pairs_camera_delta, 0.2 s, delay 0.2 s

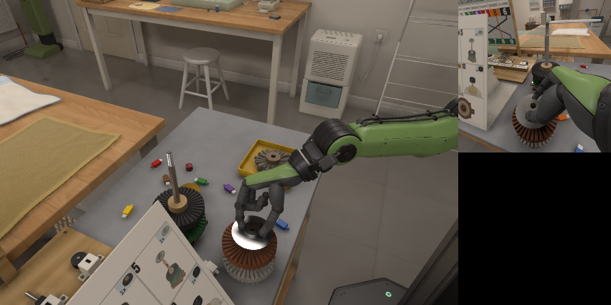R 43 140 598, -25 96 8, -92 -27 30, 16, tips 15 23 124, 15 65 126, 6 44 66, -10 41 58. Camera 594, -1 -78 -63

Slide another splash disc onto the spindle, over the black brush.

position x=-12 y=-70 z=-51 grip=-15 thumb thumb_x=+0 thumb_y=+6 thumb_z=-1 index index_x=+0 index_y=-6 index_z=-1 middle middle_x=+0 middle_y=+0 middle_z=+0 ring ring_x=+0 ring_y=+0 ring_z=+1
